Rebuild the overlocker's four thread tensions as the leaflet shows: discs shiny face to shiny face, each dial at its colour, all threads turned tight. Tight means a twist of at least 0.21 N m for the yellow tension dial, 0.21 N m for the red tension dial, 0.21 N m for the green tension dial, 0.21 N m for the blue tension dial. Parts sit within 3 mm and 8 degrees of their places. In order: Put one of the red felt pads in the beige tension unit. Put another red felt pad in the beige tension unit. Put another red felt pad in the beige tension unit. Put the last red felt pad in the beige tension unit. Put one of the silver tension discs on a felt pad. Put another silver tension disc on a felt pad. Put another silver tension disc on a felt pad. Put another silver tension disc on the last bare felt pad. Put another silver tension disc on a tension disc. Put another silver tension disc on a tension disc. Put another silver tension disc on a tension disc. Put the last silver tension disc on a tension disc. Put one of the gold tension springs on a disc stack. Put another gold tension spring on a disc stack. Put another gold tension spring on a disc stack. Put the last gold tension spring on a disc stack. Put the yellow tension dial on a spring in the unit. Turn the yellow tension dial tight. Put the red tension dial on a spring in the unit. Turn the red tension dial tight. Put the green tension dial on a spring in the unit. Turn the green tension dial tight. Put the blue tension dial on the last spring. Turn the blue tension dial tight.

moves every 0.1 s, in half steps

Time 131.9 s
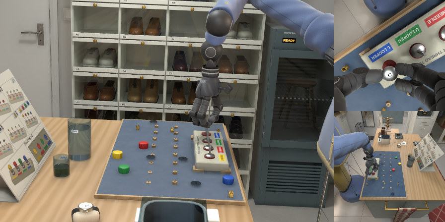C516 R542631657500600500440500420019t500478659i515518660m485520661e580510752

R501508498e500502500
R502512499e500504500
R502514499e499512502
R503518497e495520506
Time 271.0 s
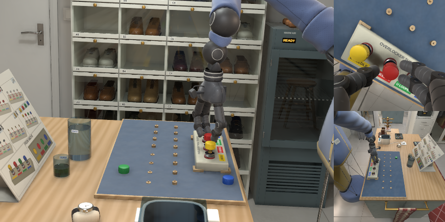C516 R541626621500600500445500583036t500470677i515529678m485529678e560483711

R504498499500404500500e504496507
R504498501500404500500e507494502
R502496501500404500500
R502496499500424500500t500505500i500495500m500495500e504498505
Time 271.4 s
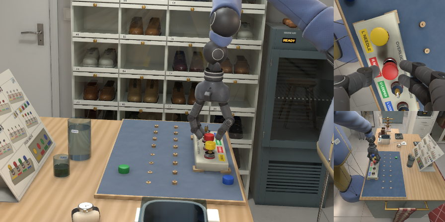C516 R541626622500600500403500526036t500470677i515529678m485529678e560481711

R501498498500460500500
R501498498500488500500t500505500i500495500m500495500
R501498498500502500500t500505500i500495500m500495500
R501498498500510500500t500500499i500495500m500495500
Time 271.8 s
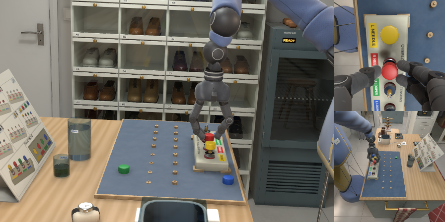C516 R541626622500600500400500509027t500474677i515523678m485523678e561481711

R501498498500518500500i500495500m500495500
R501498498500540500500t500499500i500498500m500500499e500504506
R503498495500572500500t500510498i500496498m500495498
R503498495500592500500t500517495i500491496m500489496e497510505
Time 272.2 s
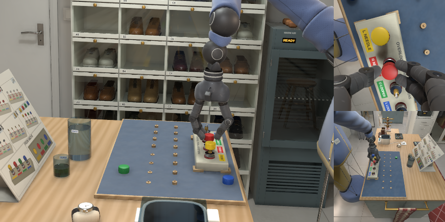C516 R541626621500600500408500540025t500474677i515520678m485523678e560482711

R501498496501596502500t500521492i500486494m500483494
R501496498502596501500m500482494
R501498498500596500500t500518493e499510504
R501498496500596500500
